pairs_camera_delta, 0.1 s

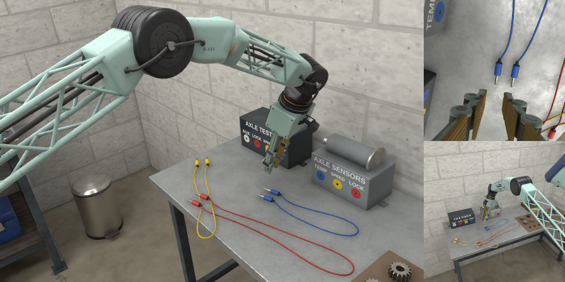R 191 71 1228, -17 73 67, -65 43 -63, 30. Base. Camera 786, -11 -87 -47

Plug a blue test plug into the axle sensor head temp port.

position x=+4 y=+9 z=+2 | base forward=+0 left=+0 turn_left=+0.0
